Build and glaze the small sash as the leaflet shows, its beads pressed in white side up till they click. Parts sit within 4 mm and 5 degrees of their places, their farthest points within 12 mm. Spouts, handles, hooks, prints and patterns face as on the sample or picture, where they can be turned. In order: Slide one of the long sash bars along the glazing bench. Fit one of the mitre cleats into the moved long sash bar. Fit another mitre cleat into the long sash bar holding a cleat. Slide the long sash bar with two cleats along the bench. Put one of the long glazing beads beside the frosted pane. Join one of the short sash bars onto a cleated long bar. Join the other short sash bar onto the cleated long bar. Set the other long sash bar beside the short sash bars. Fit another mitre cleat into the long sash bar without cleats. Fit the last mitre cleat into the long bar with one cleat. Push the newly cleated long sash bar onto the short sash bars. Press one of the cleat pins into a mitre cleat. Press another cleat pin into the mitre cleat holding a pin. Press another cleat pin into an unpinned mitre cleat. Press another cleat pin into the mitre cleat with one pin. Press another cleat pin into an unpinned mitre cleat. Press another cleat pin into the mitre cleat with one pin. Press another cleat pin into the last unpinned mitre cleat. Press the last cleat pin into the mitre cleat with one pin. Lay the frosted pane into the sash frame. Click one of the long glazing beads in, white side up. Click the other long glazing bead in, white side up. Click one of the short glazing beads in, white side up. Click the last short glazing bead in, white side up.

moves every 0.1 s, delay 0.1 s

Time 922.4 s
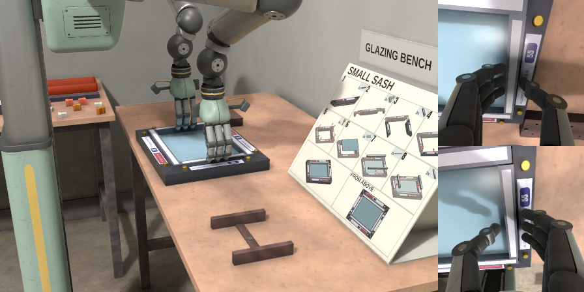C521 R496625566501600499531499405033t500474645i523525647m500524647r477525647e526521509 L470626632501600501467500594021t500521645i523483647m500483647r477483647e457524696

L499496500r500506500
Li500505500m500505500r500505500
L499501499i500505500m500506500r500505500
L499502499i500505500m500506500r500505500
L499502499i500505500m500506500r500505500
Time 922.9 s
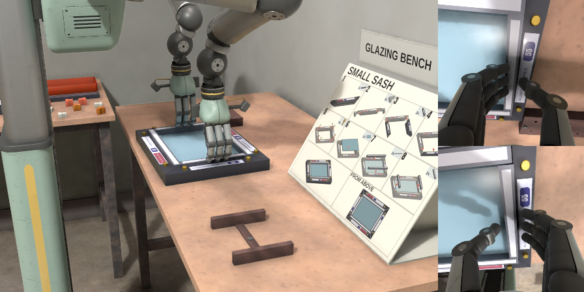C521 R496625566501600499531499405033t500474645i523525647m500524647r477525647e526521509 L470625632501600501467500594013t500522645i523490647m500491647r477491647e457523697

L499504500i500501500m500501500r500501500
L499506501t500490497i500505498m500505498r500505498
L498510502t500480493i500509496m500509496r500509496
L497513503t500475488i500512494m500512494r500512494
L497514504i500509496m500509496
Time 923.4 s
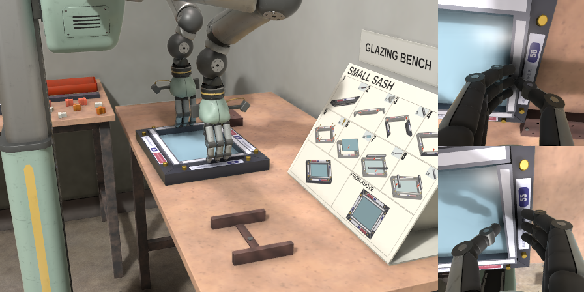C521 R496625565501600499531499405033t500474645i523525647m500524647r477525647e525521509 L470626631501600500467500594000t500514643i523499643m500499644r477500644e456524697

L497515503t500481491
Lt500483492i500502500r500502500
hold
L498514501
hold
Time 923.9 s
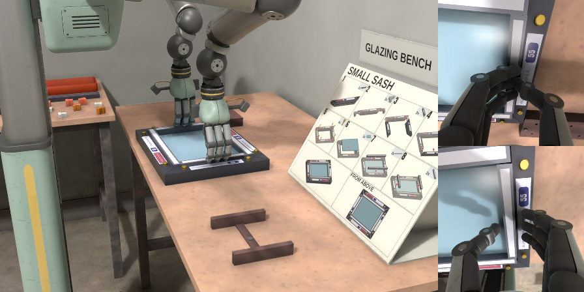C521 R496625565501600499531499405033t500474645i523525647m500524647r477525647e525522509 L470627632501600501467499594000t500512641i523506641m500498642r477506641e456524697

L498512501m500508499r500499500
L498504500t500491496i500493502m500501501r500492502
R500497501500501500500t500499500i500501500m500502500r500501500 L500494499t500497501i500487504m500495504r500486504e502494500
R500488503500506500500t500495500i500505500m500505500r500505500 L503484498499497500500t500507503i500479505m500486504r500482504e503487500
R500477505500511500500t500492500i500508500m500508500r500508500 L507473497500494500500t500512504i500479504m500487503r500482504e505481500
R502463509501518500500t500489500i500510500m500510500r500510500e503466508 L512461497500490500500t500515503i500482502m500483502r500482502e509464497
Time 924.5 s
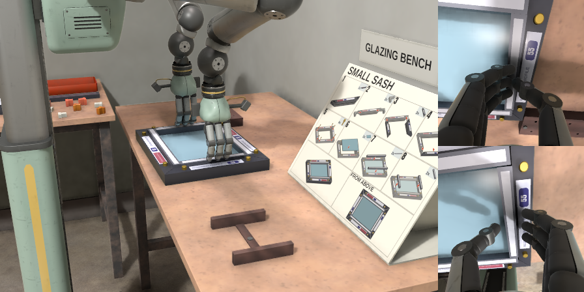C521 R496623566501600499527499404036t500473645i523526647m500526647r477526647e526520509 L471624632500600500465500594001t500511642i523494645m500492645r477495644e457521697

R503454511500524500500t500488500i500511500m500511500r500511500e502472506 L517452496500488500500t500515502i500485501m500485501r500483501e511450494
R503455511500524500500t500488500i500512500m500512500r500512500 L517454497500489500500t500514500i500487500m500485500r500485500e508451493
R502464509500520501500t500487500i500512500m500512500r500512500e498452510 L514462497500490500500t500513500i500488500m500487500r500486500e503463496
R502474507500514501500t500487500i500512500m500512500r500512500e497450511 L509473498500493500500t500513500i500488500m500488500r500487500e501475496
R501484504500508500500t500487500i500512500m500512500r500512500e497475505 L504484499500496500500t500512500i500488500m500488500r500488500e500484497
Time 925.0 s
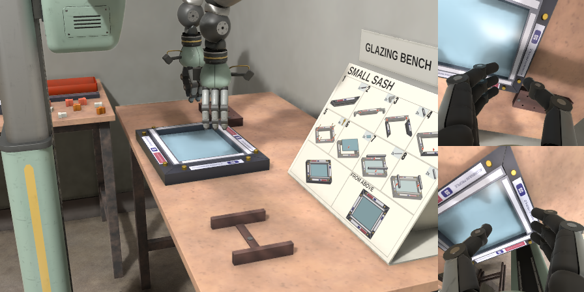C521 R498602572500600500489500401068t500457645i523542647m500542647r477542647e526502513 L479602630500600500448500585044t500531645i523470647m500470647r477470647e461500694

R499493501500504500500t500487500i500512500m500512500r500512500e499492500 L502492499500498500500t500513500i500488500m500488500r500488500
Rt500488499i500512499m500512499r500512499 Lt500513500i500488500m500488500r500488500
Rt500488499i500511499m500511499r500511499 Lt500513500i500488500m500488500r500488500
Rt500488500i500511500m500511500r500511500 Lt500513500i500488500m500488500r500488500
Rt500489500i500511500m500509500r500511500 Lt500512500i500488500m500489500r500489500
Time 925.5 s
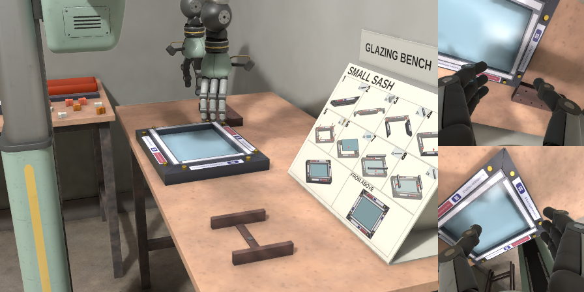C521 R498597573500600500481500402103t500440645i523560647m500560647r477560646e526495514 L480597630500600500445500583079t500549645i523452647m500452647r477452647e461495694

Rt500489500i500507501m500510500r500506501 Lt500514500i500489500m500489500r500489500
Ri500506500r500506500 Lt500512500i500489500m500489500r500489500
Lt500512499i500489499m500488499r500489499
Rt500498500 Lt500509500i500491500m500491500r500489500
Lt500509500i500492500m500492500
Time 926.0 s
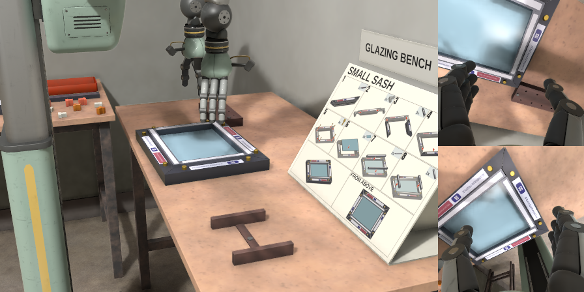C521 R498597573500600500481500402126t500426645i523574647m500574647r477573647e526495514 L480598630500600500445500583115t500567645i523434647m500434647r477435647e461495694

Li500495500m500495500r500495500
hold
hold
B496500500
B484500500
